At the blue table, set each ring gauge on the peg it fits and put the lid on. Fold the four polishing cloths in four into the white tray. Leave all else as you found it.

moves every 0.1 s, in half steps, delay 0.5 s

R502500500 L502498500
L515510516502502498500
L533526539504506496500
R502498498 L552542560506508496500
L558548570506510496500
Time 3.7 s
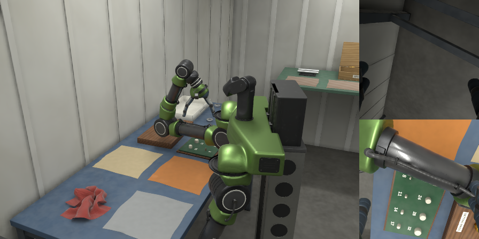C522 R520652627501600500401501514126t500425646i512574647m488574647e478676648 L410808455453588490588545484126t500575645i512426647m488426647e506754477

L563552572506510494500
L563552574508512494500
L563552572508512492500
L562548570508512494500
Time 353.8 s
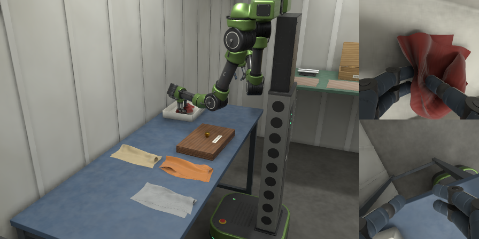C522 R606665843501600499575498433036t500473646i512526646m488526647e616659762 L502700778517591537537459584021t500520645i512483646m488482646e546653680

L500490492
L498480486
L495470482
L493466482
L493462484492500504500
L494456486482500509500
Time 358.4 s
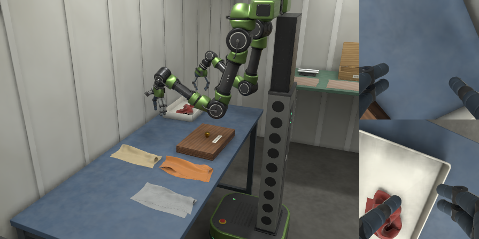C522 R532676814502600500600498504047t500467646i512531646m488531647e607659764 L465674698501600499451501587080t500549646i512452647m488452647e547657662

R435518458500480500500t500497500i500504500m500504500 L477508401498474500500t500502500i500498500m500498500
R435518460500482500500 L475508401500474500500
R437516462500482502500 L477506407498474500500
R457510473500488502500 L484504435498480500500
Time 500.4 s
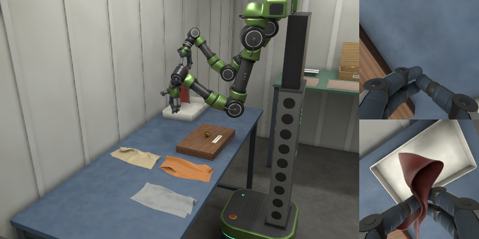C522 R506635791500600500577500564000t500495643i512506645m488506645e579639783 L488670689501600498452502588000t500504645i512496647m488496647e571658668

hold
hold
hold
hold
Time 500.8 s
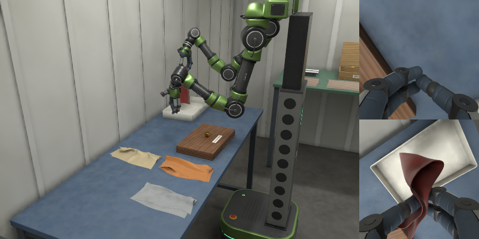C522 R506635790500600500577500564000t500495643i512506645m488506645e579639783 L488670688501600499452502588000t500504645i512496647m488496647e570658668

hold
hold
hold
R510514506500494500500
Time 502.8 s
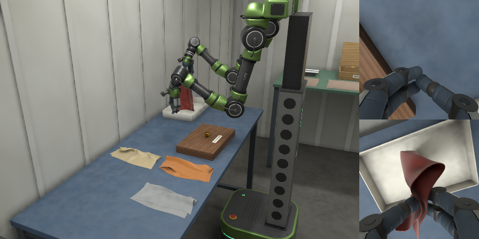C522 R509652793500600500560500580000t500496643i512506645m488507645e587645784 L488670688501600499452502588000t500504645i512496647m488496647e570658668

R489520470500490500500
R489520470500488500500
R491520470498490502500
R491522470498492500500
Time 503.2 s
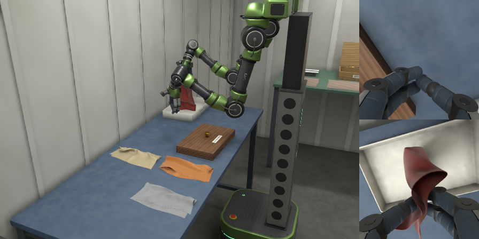C522 R507656789500600500554500584000t500496643i512506645m488507645e587645782 L488670688501600499452502588000t500504645i512496647m488496647e570658668

R489522468
R489524466500496500500
R487522468500496502500
R489524468500496502500
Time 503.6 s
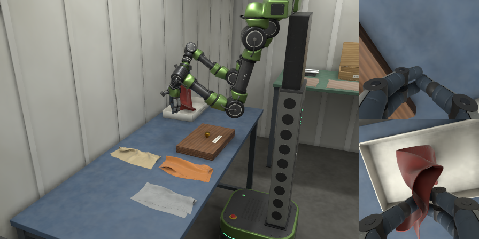C522 R505660784500600500548500588000t500496643i512506645m488507645e587645779 L488670688501600499452502588000t500504645i512496647m488496647e570658668

R489524468500496500500
R489524468500496500500
R489524468
R489522468500498502500
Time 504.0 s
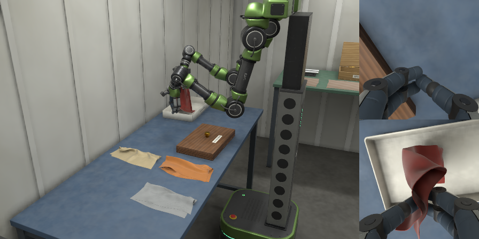C522 R503664778500600500545500589000t500496643i512506645m488507645e586646777 L488670688501600499452502588000t500504645i512496647m488496647e570658668

R489524470500498502500
R489522470
R491524472
R491522472
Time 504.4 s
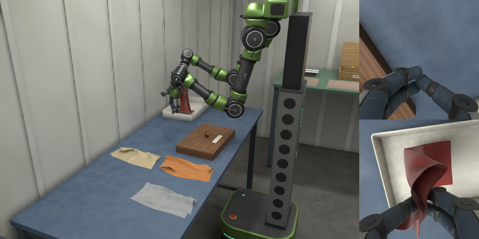C522 R500668773500600500542500591000t500496643i512506645m488507645e586646775 L488670688501600499452502588000t500504645i512496647m488496647e570658668

R491522472
R491522472
R491520476
R495514482
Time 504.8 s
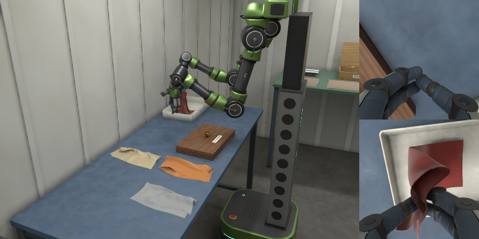C522 R498673767500600500541500591000t500496643i512506645m488507645e586646773 L488670688501600499452502588000t500504645i512496647m488496647e570658668

hold
hold
hold
hold
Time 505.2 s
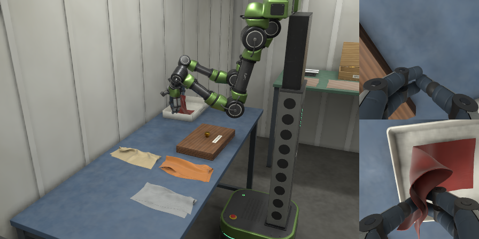C522 R496677762500600500541500591000t500496643i512506645m488507645e586646771 L488670688501600499452502588000t500504645i512496647m488496647e570658668

hold
hold
hold
hold
hold
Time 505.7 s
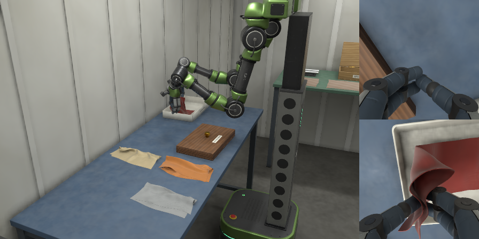C522 R495679760500600500541500591000t500496643i512506645m488506645e585646770 L488670688501600499452502588000t500504645i512496647m488496647e570658668

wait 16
R506504512494500502500
R511510526486498504500
R513516536480498507500
R515516537480498509500
R515516537480498509500
R515516535480498509500
R515516535480498509500t500515492
R515518533480500509500
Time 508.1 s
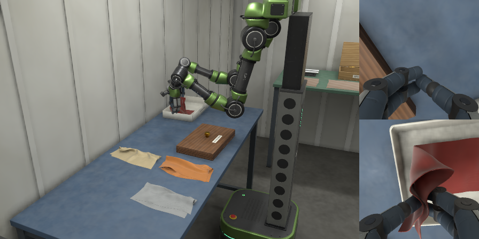C522 R495680762498600495541505591000t500496643i512506645m488506645e586646771 L488670688501600499452502588000t500504645i512496647m488496647e570658668

R515518531480500509500
R515520529480500509500
R513518530480500509500
R513518528480500509500
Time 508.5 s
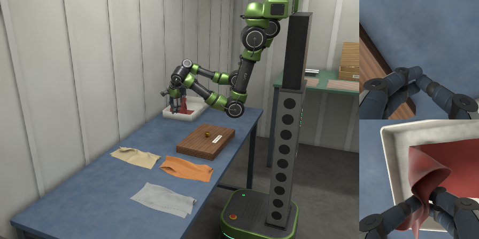C522 R497683768493598483539518590000t500496643i512506645m488506645e591648776 L488670688501600499452502588000t500504645i512496647m488496647e570658668

R513518528480500507500
R515520527482500507500
R515520527482500507500
R515520525482500509500
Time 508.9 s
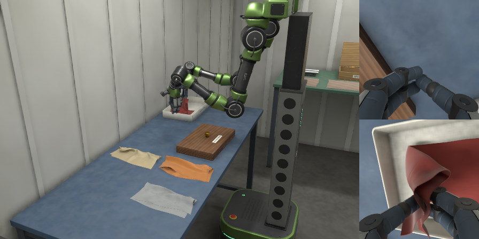C522 R500686774488595472537531587000t500496643i512506646m488506645e594650779 L488670688501600499452502588000t500504645i512496647m488496647e570658668

R513520526482500509500
R513520524482500509500
R513520522484500507500
R511518522486500504500
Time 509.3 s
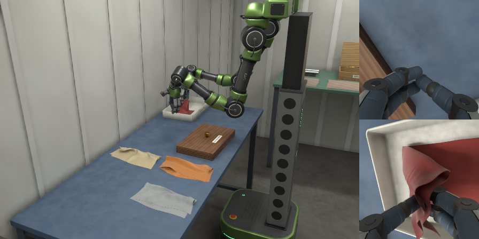C522 R501689778484591461536542583000t500496643i512506646m488506645e597650782 L488670688501600499452502588000t500504645i512496647m488496647e570658668

R511518520488500504500
R511518520490500504500
R511518520490500504500
R511516518490500504500
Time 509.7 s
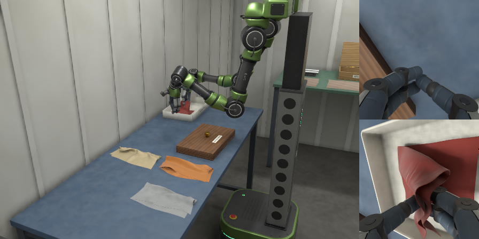C522 R503693782479585451533553578000t500496643i512507646m488507645e598650784 L488670688501600499452502588000t500504645i512496647m488496647e570658668

R506512514492500504500
hold
hold
hold
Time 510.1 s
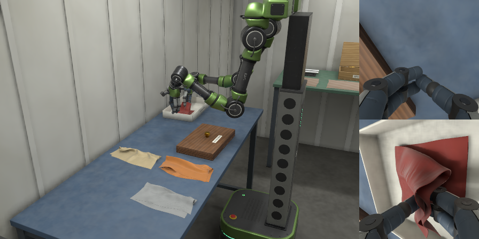C522 R505696785477581445532559574000t500496643i512507646m488507645e598650787 L488670688501600499452502588000t500504645i512496647m488496647e570658668

hold
hold
hold
hold
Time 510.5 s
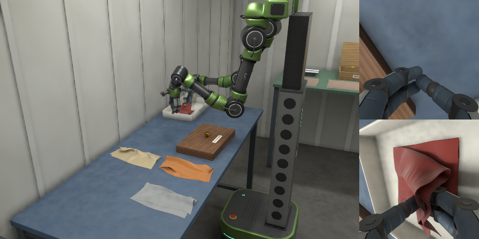C522 R506698788475578442531563571000t500496643i512507646m488507645e598649789 L488670688501600499452502588000t500504645i512496647m488496647e570658668

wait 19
R504504500
R504508502
R504512502
R502512502
hold
hold
hold
R502498500
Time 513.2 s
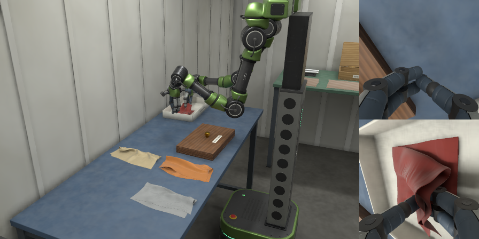C522 R506699788475578442531563571000t500496643i512507646m488507645e598649789 L488670688501600499452502588000t500504645i512496647m488496647e570658668

hold
hold
Rt500511494i500490495m500490495
Rt500499499i500500498m500500499
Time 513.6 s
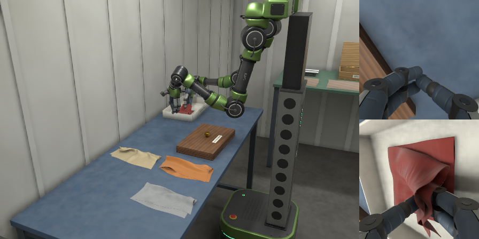C522 R506701788475578442531563571000t500496643i512507646m488507645e597649789 L488670688501600499452502588000t500504645i512496647m488496647e570658668

Rt500486502i500511500m500511501
Rt500482503i500514501m500514501
Rt500482503i500514502m500514502
Rt500491501i500507501m500507501
Rt500497500
hold
Rt500501500
hold
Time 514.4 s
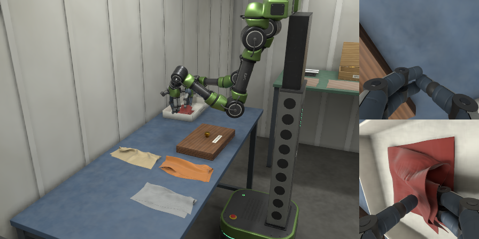C522 R506701788475578442531563571011t500486644i512514645m488514646e597649789 L488670688501600499452502588000t500504645i512496647m488496647e570658668

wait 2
R506498510
R511496520
R515494527
R515492529
R515492529
R513490530
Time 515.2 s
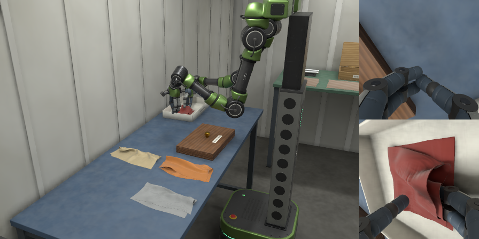C522 R506701788475578442531563571026t500478645i512521647m488521647e597649789 L488670688501600499452502588000t500504645i512496647m488496647e570658668

R511486528504500498500
R509478526510500496500
R505468526518500493500
R503460522526500489500t500499500i500501500m500501500
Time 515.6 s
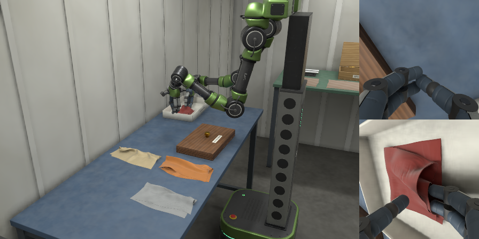C522 R508700793475578442531563571026t500478645i512521647m488521647e598649791 L488670688501600499452502588000t500504645i512496647m488496647e570658668

R497454516530500487500
R490452508532502487500t500496500i500504500m500504500
R482454499531506485500t500494500i500506500m500506500
R476454489531510483500t500496500i500504500m500504500
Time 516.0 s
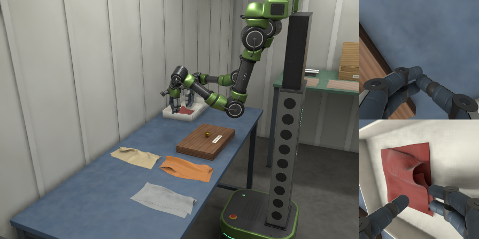C522 R510698798476580445532560573026t500478645i512521647m488521647e598648792 L488670688501600499452502588000t500504645i512496647m488496647e570658668

R469454479531514483500t500492500i500508500m500508500
R467454473533516483500t500496500i500504500m500504500
R465454469533516483500t500489500i500511500m500511500
R465456469533516483500t500497500i500503500m500504500
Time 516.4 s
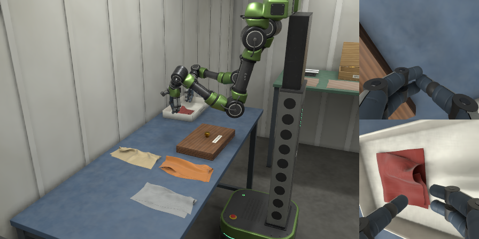C522 R509691801483590459536544582030t500476645i512523647m488523647e598649791 L488670688501600499452502588000t500504645i512496647m488496647e570658668

R465456469533516483500t500490500i500510500m500510500
R465458471531516485500t500491500i500509500m500509500
R477470479522510489500t500492500
hold
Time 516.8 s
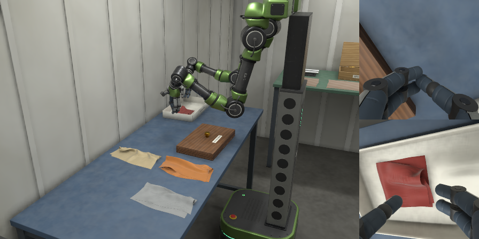C522 R504683798490597479546523585044t500469645i512530647m488530647e594648788 L488670688501600498452502588000t500504645i512496647m488496647e570658668

R500494498
hold
R502498502
hold
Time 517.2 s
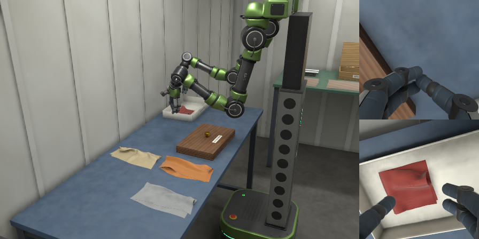C522 R497676794500600498556502583065t500458646i512540647m488540647e587645783 L488670688501600499452502588000t500504645i512496647m488496647e570658668

hold
hold
R506498502500502500500t500501500i500499500m500499500
R529494519500514500500t500503500i500498500m500498500 L494500496500496500500t500500499i500501500
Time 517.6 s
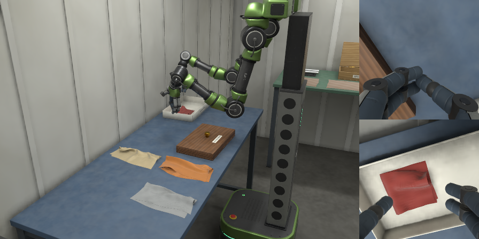C522 R496675793501600501557498582069t500456645i512543647m488543647e585644782 L488670688501600499452502588000t500504645i512496647m488496647e570658668

R555490540500528500500t500508499i500494499m500494499 L486502490500494500500t500502500i500499500m500499500
R576488555500540500500t500501500i500499500m500499500 L480504489500490500500t500507500i500494500m500494500
R582488559500544500500t500508499i500493499m500494499 L478504487500490500500t500505501i500496500m500496500
R582488559500544500500t500503500i500497500m500497500 L476504487500490500500t500508501i500492500m500492500
R582488559500542500500t500505500i500496500m500496500 L476504487500490502500t500504500i500496500m500496500
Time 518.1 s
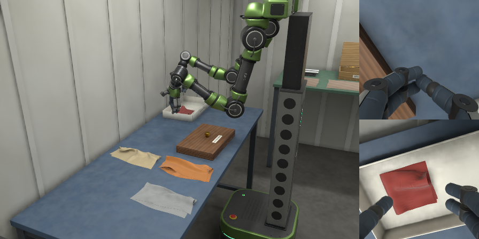C522 R497675793501600501557499582069t500456645i512542647m488542647e585644782 L488670688501600499452502588000t500504645i512496647m488496647e570658668

R580488559500542500500t500511498i500491499m500491499 L476504487500490502500t500505500i500494500m500494500
R580488559502542500500t500504500i500495500m500495500 L476504487500490502500m500497500
R582488559502542498500t500503501i500496501m500495501 L476504487500490500500t500504500i500496500m500496500
R582488559500542498500t500503500i500498500m500497500 L476504487500490500500t500504500i500496500m500496500
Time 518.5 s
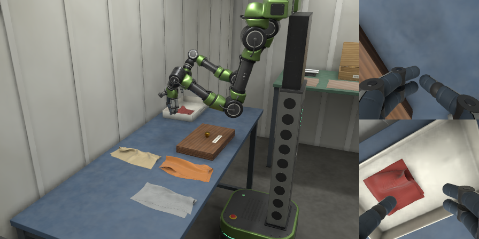C522 R509673802501600501574499567058t500463645i512537646m488538646e594649783 L484671686501600499447502585001t500510645i512492647m488492647e568657668

R582486559500542498500t500511498i500492499m500492499 L478504487500490500500t500504500i500496500m500496500
R580486559500544500500t500504500i500495500m500495500 L478504487500490500500t500503500i500496500m500496500
R582488557500544500500t500501501m500496500 L476504487498490502500t500503500m500497500
R584488557502542500500t500499501m500500501 L476504487498490502500t500504500i500496500m500496500
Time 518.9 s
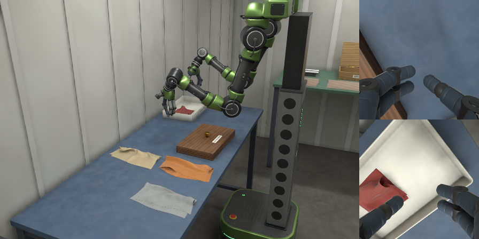C522 R523671812501600500589499546044t500470644i512531646m488531646e604653783 L479672684501600499442501582012t500515646i512486647m488486647e566657667

R590490553502540498500t500508498i500494499m500494499 L478504487500490500500t500503500
R596492549502538498500t500502500i500498500m500498500 L478504487500490500500t500503500i500496500m500496500
R602494543500536498500t500508498i500493498m500493498 L476504487500490500500t500502500i500498500
R605494536500534500500t500496502i500500501m500501501 L476504487500490502500t500503500i500497500m500497500
